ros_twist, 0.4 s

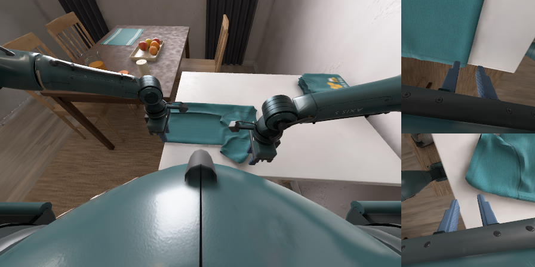R 315 -174 854, -1 -1 -100, 100 -7 -1, 34. L 416 139 838, 0 0 -100, -100 6 0, 31. Base. Head 0 54. Camera 102 0 1284, 58 0 -81, 0 -100 0

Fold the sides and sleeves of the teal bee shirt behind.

right_twist: {linear: {x: 0.041, y: 0.043, z: -0.047}, angular: {x: 0.01, y: 0.01, z: 0.05}}
right_gripper: {position: 0.034}
left_twist: {linear: {x: 0.038, y: 0.004, z: -0.042}, angular: {x: 0.00, y: -0.01, z: 0.03}}
left_gripper: {position: 0.031}
cmd_vel: {linear: {x: 0.000, y: 0.000}, angular: {z: 0.000}}
head: {pan: 0.00, tilt: 0.00}
